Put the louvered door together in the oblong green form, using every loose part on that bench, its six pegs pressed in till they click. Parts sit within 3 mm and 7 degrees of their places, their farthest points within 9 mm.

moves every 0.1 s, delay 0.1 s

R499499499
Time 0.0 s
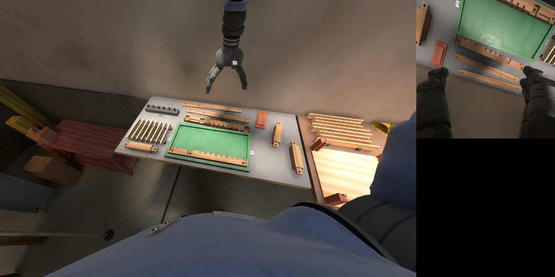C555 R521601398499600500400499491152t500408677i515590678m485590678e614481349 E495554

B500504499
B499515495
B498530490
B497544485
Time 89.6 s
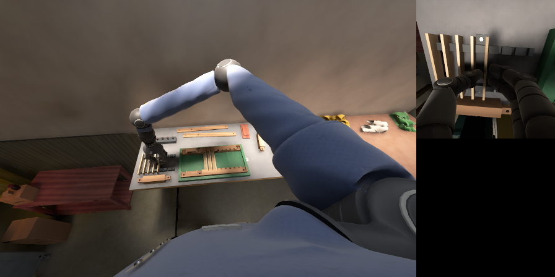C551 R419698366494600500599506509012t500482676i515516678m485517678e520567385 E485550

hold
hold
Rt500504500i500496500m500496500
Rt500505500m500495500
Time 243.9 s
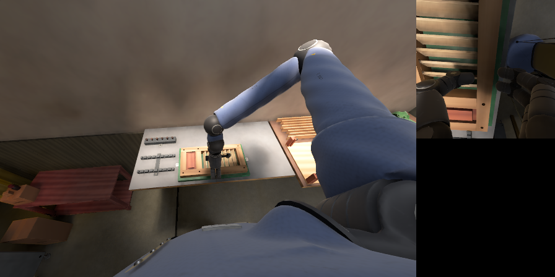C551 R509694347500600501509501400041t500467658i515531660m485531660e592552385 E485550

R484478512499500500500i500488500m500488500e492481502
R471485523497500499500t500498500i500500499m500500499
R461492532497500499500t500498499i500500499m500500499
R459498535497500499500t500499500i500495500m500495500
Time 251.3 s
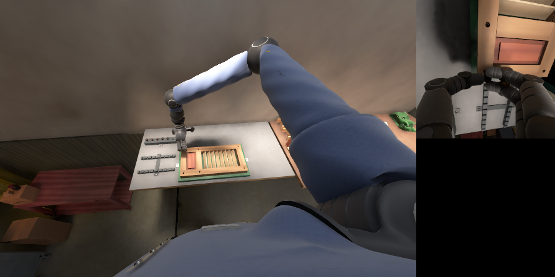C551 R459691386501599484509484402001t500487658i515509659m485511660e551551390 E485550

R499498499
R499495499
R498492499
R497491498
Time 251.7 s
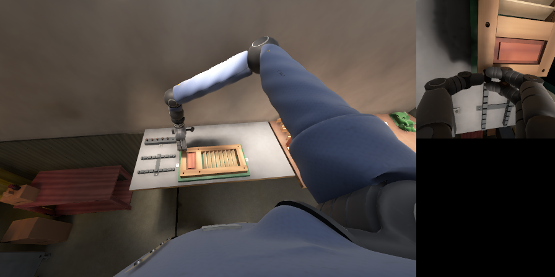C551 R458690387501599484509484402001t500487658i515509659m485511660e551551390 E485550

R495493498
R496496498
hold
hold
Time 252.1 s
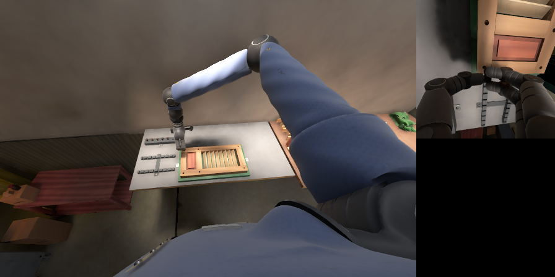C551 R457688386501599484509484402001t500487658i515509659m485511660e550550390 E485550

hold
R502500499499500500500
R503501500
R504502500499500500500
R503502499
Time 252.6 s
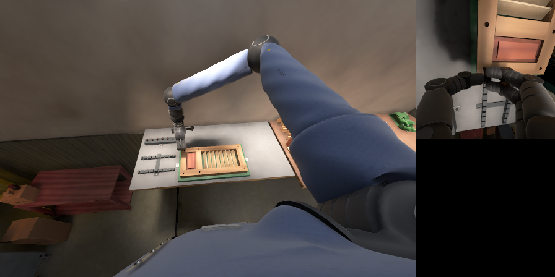C551 R458689387501599483509483402001t500487658i515509659m485511660e551550390 E485550

R501503499
R499503499
R499503499
R499503498
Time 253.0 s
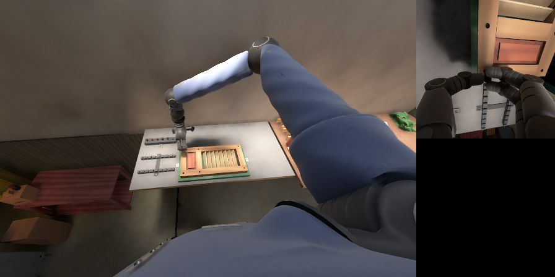C551 R459691387501599483509483402001t500487658i515509659m485511660e551551390 E485550

R499502498
R500499499
R500498499
hold
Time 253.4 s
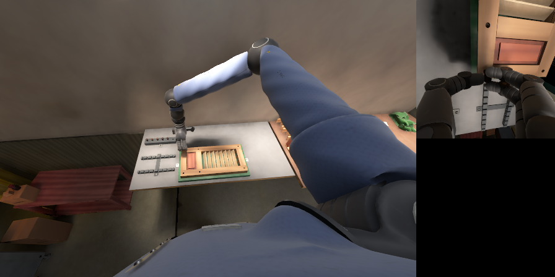C551 R459691387501599483509483402001t500487658i515509659m485511660e551552390 E485550

hold
hold
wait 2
R499495499
R498492498
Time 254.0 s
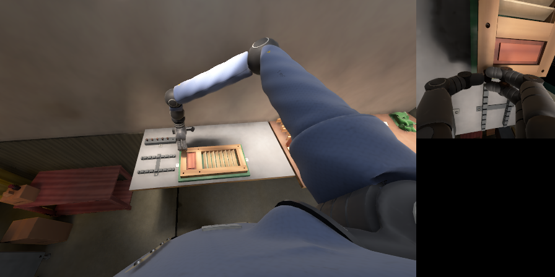C551 R459691387501599483509483402001t500487658i515509659m485511660e551552390 E485550

R495492498
R494494498
R495496499
hold
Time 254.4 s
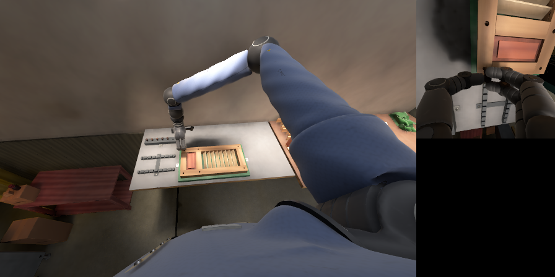C551 R457689387501599483509483402001t500487658i515509659m485511660e551551390 E485550

hold
R500499498
hold
R501501498
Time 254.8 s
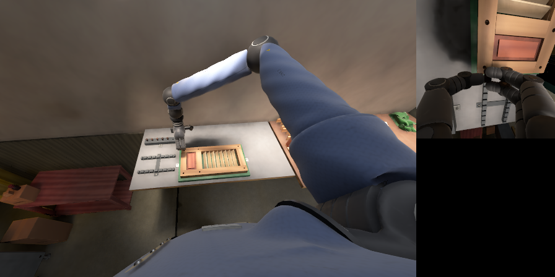C551 R457689387501599483509483402001t500487658i515509659m485511660e550550390 E485550

R502503499
R502504499
R501503499
R500503499
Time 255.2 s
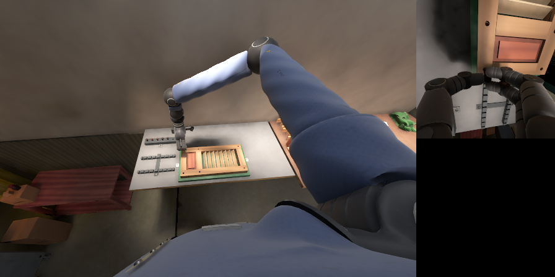C551 R458690387501599483509483402001t500487658i515509659m485511660e551551390 E485550

R499503499
R499502499
R499502499
hold
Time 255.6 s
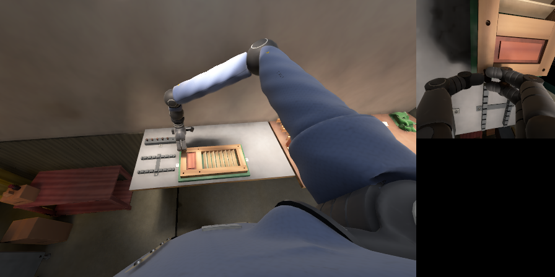C551 R458692387501599483509483402001t500487658i515509659m485511660e551552390 E485550

hold
R499499499
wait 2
R499500498
R499502498
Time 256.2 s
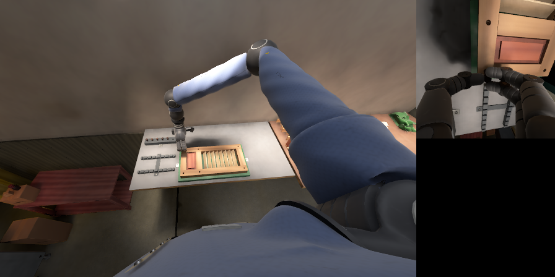C551 R458692387501599483509483402001t500487658i515509659m485511660e550553390 E485550

R499504498
R499504499
R499502499
hold
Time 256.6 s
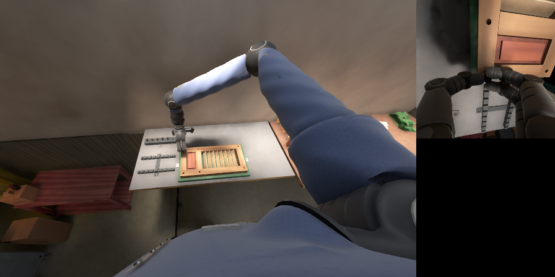C551 R458694387501599483509483402001t500487658i515509659m485511660e550554390 E485550

R499500498
hold
Rt500504498
R499501499t500503498i500499499m500498498
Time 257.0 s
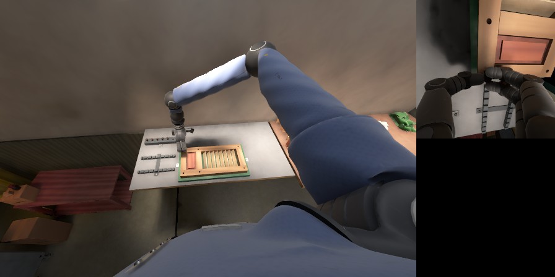C551 R458694387501599483509483402001t500487658i515509659m485511660e550554390 E485550

R499503499t500498499i500504500m500503499
R499505498t500494501i500509501m500508500
R499506498t500492502i500510502m500508501
R499499498i500509502m500508502
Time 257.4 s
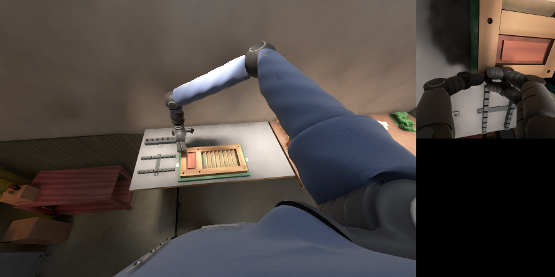C551 R458695387501599483509483402006t500484657i515512658m485514659e550555390 E485550

R499487498m500504501
R500478498t500499500i500501500m500501500
R501478496
R502484492
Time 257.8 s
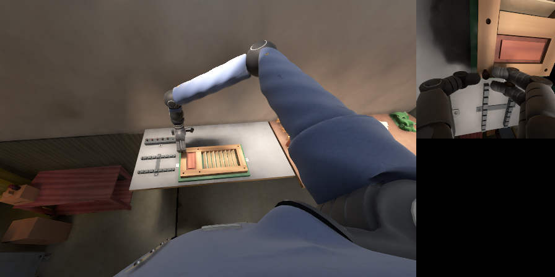C551 R458692386501599483509483402019t500479659i515520660m485520660e551553389 E485550

R502492487501500500500
R502499485502500500500
R502502485e500500501
R501505490
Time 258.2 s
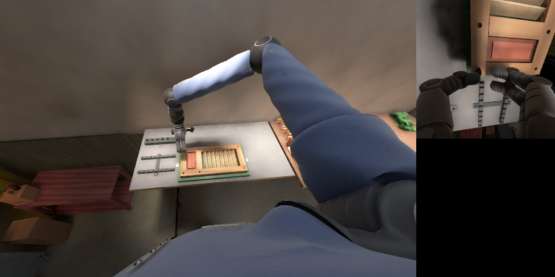C551 R459688382501599485509485402019t500478659i515520660m485520660e553551390 E485550

R499508496
R499512499
R499510500
R500511499
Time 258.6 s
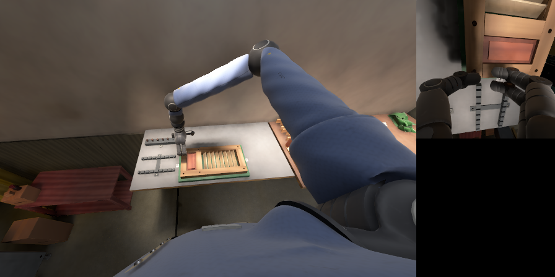C551 R459693381501599485509485402018t500479658i515520660m485520660e552554390 E485550

R500512499
R500514499t500496504
R500514499t500494505
R500510500t500493506
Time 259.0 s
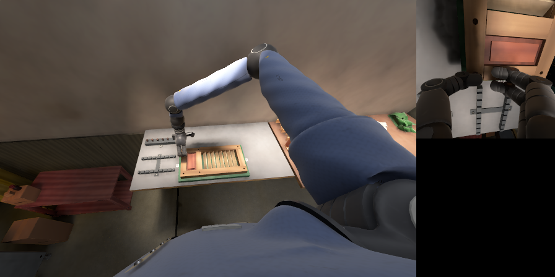C551 R459697381501599485509485401014t500483655i515520660m485520660e551557390 E485550

R500507499t500491508
Rt500490509
Rt500488510
R500507499499500499500t500489510i500499500m500499500
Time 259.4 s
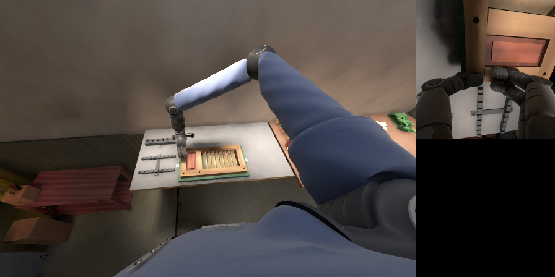C551 R458698382500599486509486401013t500484654i515520660m485520660e551557390 E485550

R500500499t500494506
R499489500t500497504i500498499m500498499
R490484509498500500500t500500501i500496498m500496498
R477484521498500500500t500504498i500496498m500496498
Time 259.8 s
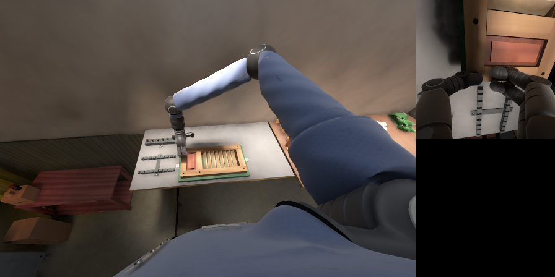C551 R459696381501599486509486401015t500481658i515519660m485519660e551556390 E485550

R467490530498500500500i500496499m500497499
R461495534498500499500t500498501i500502501m500502501e455501496
R458498537498500500500t500497502i500502502m500501502e450504495
R457498539499500500500e447506492
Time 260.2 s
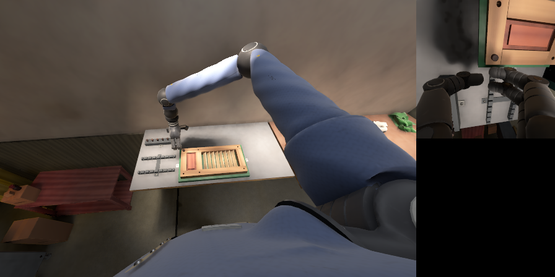C551 R447692393501598483509483402009t500484657i515515659m485516658e539555389 E485550

R460499538499500500500e446508489
R461500536499500500500
R469504529
R480510517
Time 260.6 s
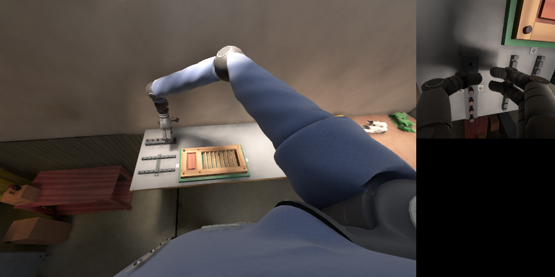C551 R430692409502598479509479403013t500482658i515517660m485517660e517557384 E485550

R491510508501500500500
hold
R500500499
hold
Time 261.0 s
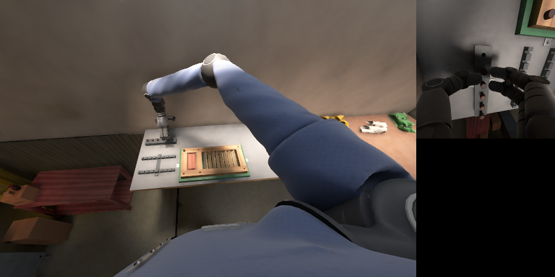C551 R425696414502598479509479403013t500482658i515517660m485517660e509561381 E485550

hold
R499503499
R499509499
R500512499
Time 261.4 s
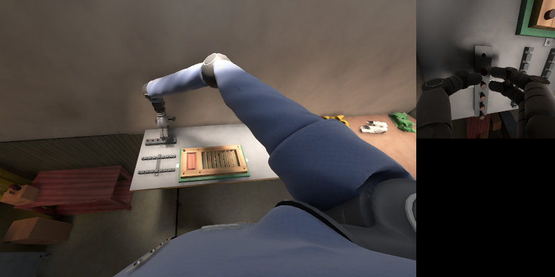C551 R425696415502598480509479403013t500482658i515517660m485517660e508562381 E485550

R500511499
R500509499
R500508498
R500506498
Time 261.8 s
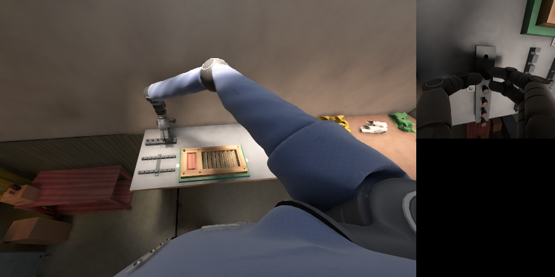C551 R425701415502598479509479403013t500482658i515517660m485517660e507565380 E485550

hold
hold
hold
Rt500501500i500499500m500499500
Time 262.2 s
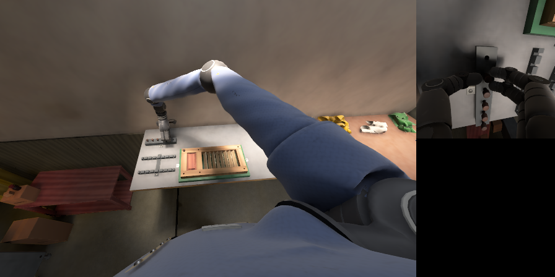C551 R425703415502598480509479403013t500482658i515517660m485517660e507566380 E485550

Rt500505500i500495500m500495500
Ri500495500
Rt500504500i500495500m500495500
Rt500499500i500498500m500495500
Ri500500499m500495500
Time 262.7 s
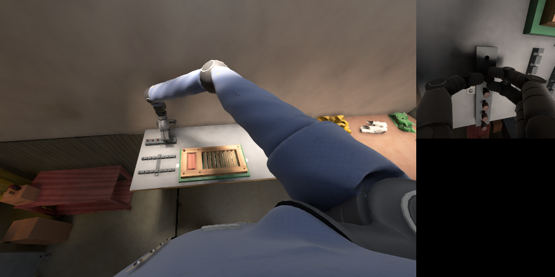C551 R425703415502598480509480403004t500486659i515513661m485512661e507566380 E485550

Rt500500499i500499499m500499499
Rt500503499i500497499
Rt500504498i500497499m500499498
R499494498i500497499
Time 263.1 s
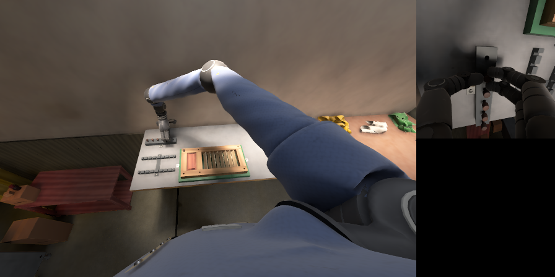C551 R425703415502598480509480403004t500485658i515512660m485511660e507566380 E485550

R499487498m500497499
R500481498
R502479497
R510478494t500503499i500497499
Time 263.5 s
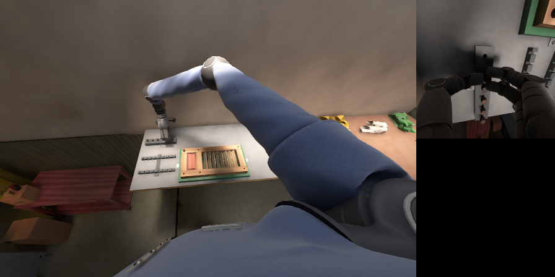C551 R425698414502598480509480402002t500486658i515512660m485510660e508563381 E485550

R520478488
R532484482i500496498
R542492477t500504498
R547496475
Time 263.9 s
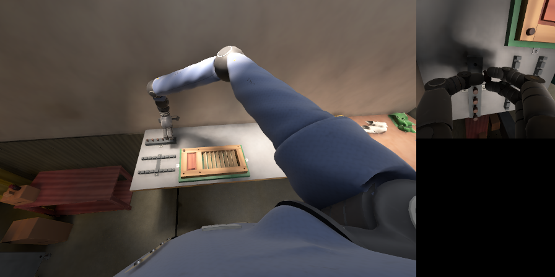C551 R435691409502598480509480402002t500486658i515511660m485510660e521557385 E485550

R549498473m500497498e553495507
R547498473t500505498e548495506
R547498473e547495504
R547498474
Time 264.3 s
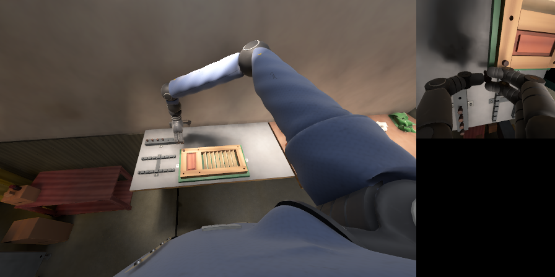C551 R455690398501598480509480402001t500487658i515511660m485509659e543554389 E485550

R548498475
R549498476
R550498478
R551498482500500499500
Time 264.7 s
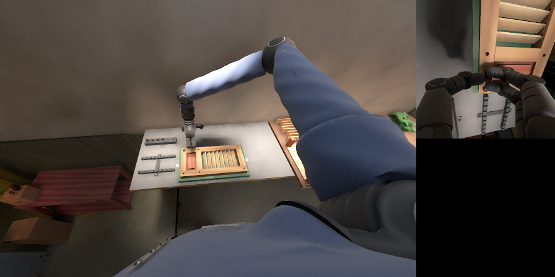C551 R475689388501598480509480402001t500487658i515511660m485509659e565551389 E485550

R551498487e546495494
R551498492e545493492
R553497497e548493490
R554497501e548495488
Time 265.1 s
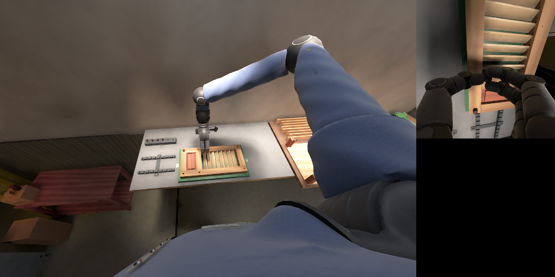C551 R497689384501598481509481402001t500487658i515511660m485509659e585549386 E485550

R553496506e546496486
R552498509e542494486
R552498511
R551495513
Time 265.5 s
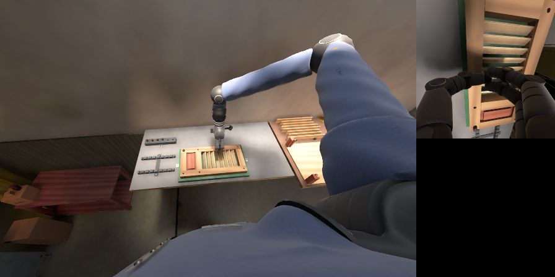C551 R519689387501598480509480402001t500487658i515511660m485509659e604547380 E485550

R552498511
R551497511500500500500e537496481
R548497511e533495482
R537500508e522499487
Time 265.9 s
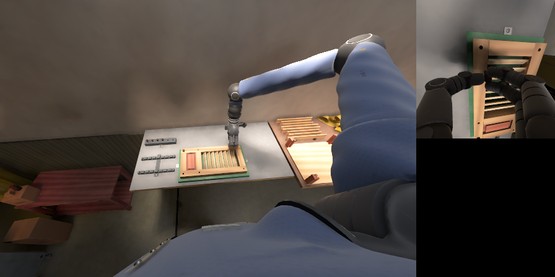C551 R541688393501598480509480402001t500487658i515511660m485509659e621545373 E485550

R524505505e512502493
R512506502e503503498
R504503501e500503500
Re500504500
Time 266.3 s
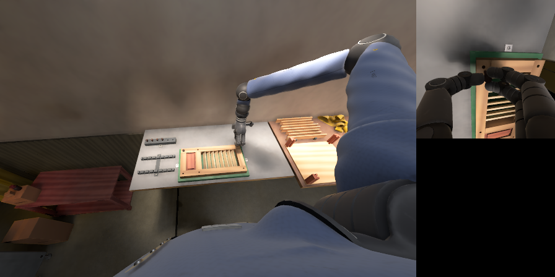C551 R550690395501598480509480402001t500487658i515511660m485509659e627544369 E485550

hold
hold
R500499498502500500500
R502501498503500500500
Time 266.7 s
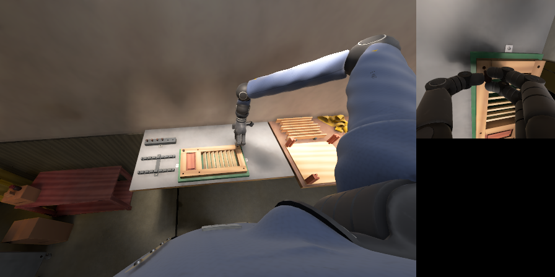C551 R550690395502598480509480402001t500487658i515511660m485509659e628545369 E485550

R503502498504500500500e510510494
R503503498e511514494
R501503498502500500500e507512496
R499503499e502508499
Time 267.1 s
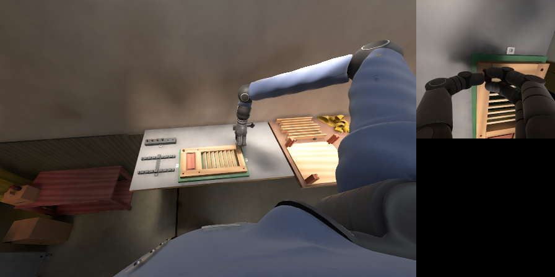C551 R552692395501599484509484402001t500487658i515511660m485509659e631547367 E485550

R498502499e500506500
R499502499
R499502499
hold
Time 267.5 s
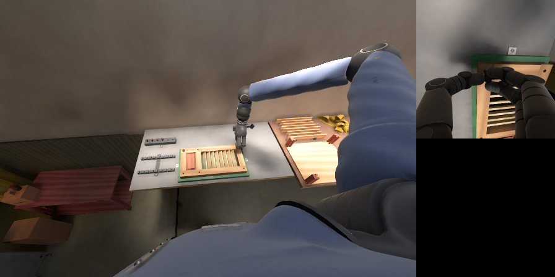C551 R552693395502599485509485402001t500487658i515511660m485509659e631549366 E485550

hold
hold
R499501498
R499503498
R499504499
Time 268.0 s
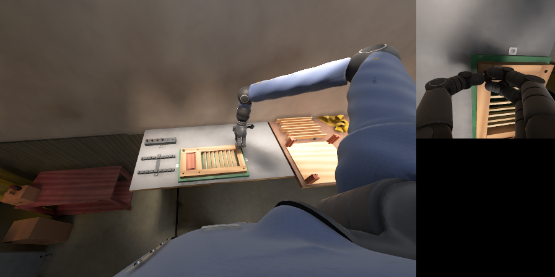C551 R551694395502599485509485402001t500487658i515511660m485509659e631550366 E485550

R499503499
hold
hold
hold
R500501499t500503498m500498499
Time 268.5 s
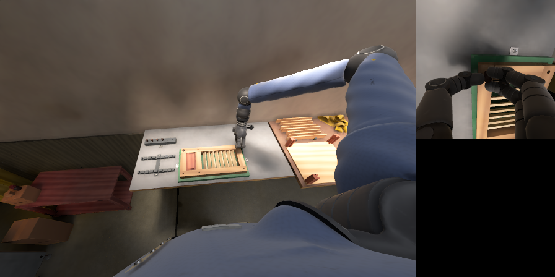C551 R551696395502599485509485402001t500487658i515511660m485509659e631551367 E485550

R500503499t500498499i500502499m500503500
R499505498t500494501i500507500m500508501
R499503498t500492501i500508501m500510501
R499494499i500507501m500509501
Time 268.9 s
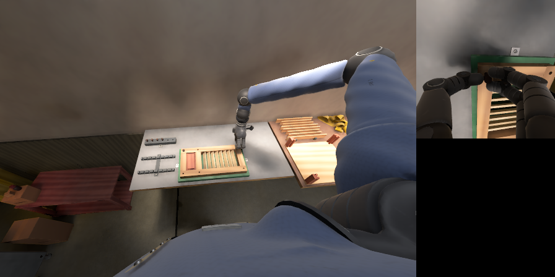C551 R551697395502599485509485402009t500483658i515515659m485514660e630552367 E485550

R500482499t500497500m500504500
R500477497i500501500
R500479495
R500487489
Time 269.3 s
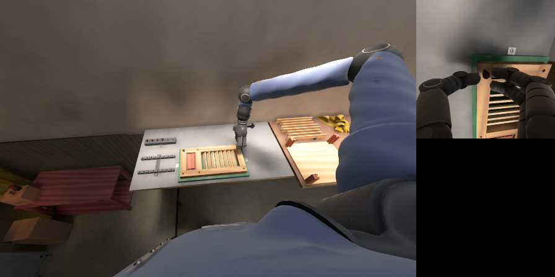C551 R552691395501599485509485401019t500479658i515520660m485520660e632550366 E485550

R501494485
R501500485e505499497
R500503488501500500500
R499506493
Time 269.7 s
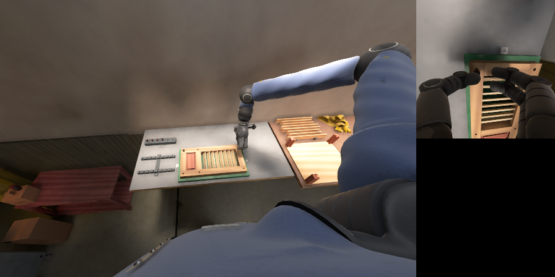C551 R552690390501599485509485401019t500479658i515520660m485520660e635548364 E485550

R499509496
R499510499
R499510500
R500510499
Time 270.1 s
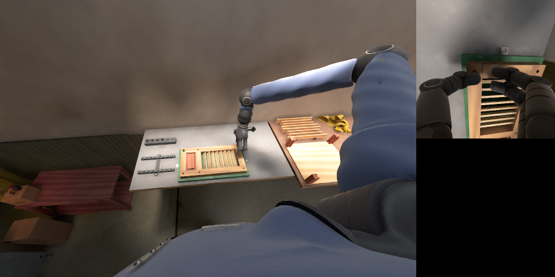C551 R552693389501599486509486401017t500480657i515520660m485520660e634550364 E485550

R500512499
R500513499t500497504
R500512499t500496504
R500508499t500495505
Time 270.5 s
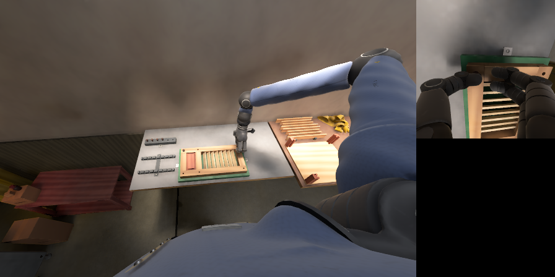C551 R552697390501599487509487401015t500483655i515520660m485520660e634552365 E485550

Rt500493507
Rt500492508
Rt500491509
R501504497t500495507i500497500m500497500
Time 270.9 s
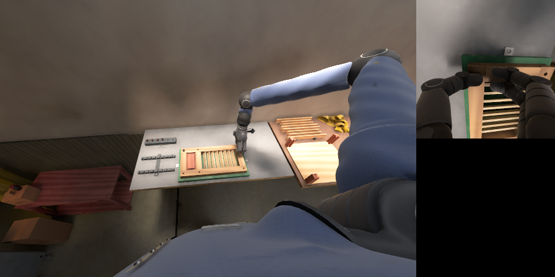C551 R552697390501599487509487401014t500483654i515520660m485520660e634553366 E485550

R500495497t500496504i500499499m500499499
R498485497t500498502i500497499m500497499
R487477501t500502500i500496499m500496499
R472475503499500499500t500504498e479487514
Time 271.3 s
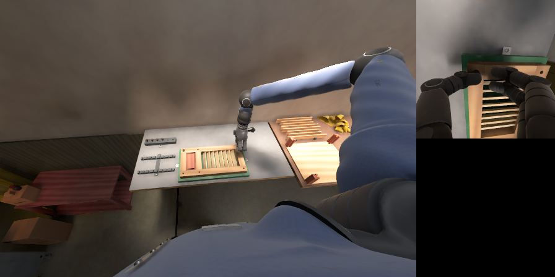C551 R551694389501599487509486401014t500481658i515518659m485517659e634551364 E485550

R456484505i500497499e465493523
R445493508t500498502i500502501m500502501e456501527
R442498509499500500500e452504526
R442498509
